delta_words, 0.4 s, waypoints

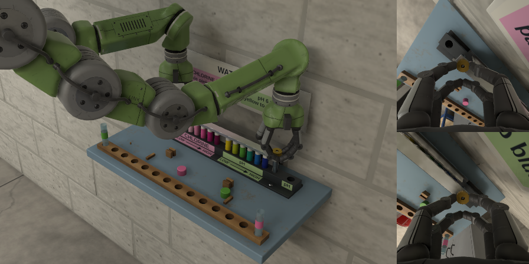R 198 678 958, -1 100 0, 100 1 4, 18, tips 18 -17 146, 18 17 146, -18 5 142, -18 -6 142. L -57 677 1183, 0 100 0, 100 0 1, 17, tips 18 16 147, 18 -17 146, -18 -5 143, -18 5 143. Base. Camera 770, 0 54 84, 100 -1 0

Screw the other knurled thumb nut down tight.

R right 8 up 2 away 4 tipnear 5 ccw 30 tipright 2 open 2t500499500i500501500m500501500r500499500 L right 8 up 2 away 2 tipnear 4 ccw 28 tipright 2 open 2t500501500i500499500m500499500r500501500 B500500500
